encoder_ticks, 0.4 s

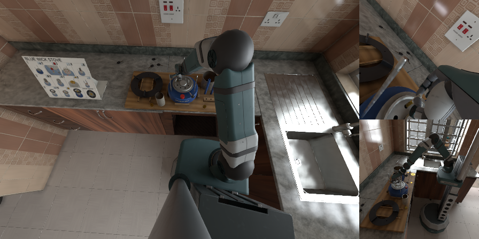R joints -30 39 104 -3 6, 585 320 170, 3 8 -100, 90 42 6, 0, tips 18 35 106, 19 54 108, 7 43 68. Torso joints 784. Base. Head 12 67. Camera -3 185 831, 38 8 -92, 20 -98 0
1711,2489,3231,2010,2111,0,18,35,106,19,54,108,7,43,68,784,0,0,2048,2181,2812

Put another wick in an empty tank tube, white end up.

1712,2510,3226,1993,2111,0,18,37,105,20,52,107,7,43,68,784,0,0,2048,2181,2812
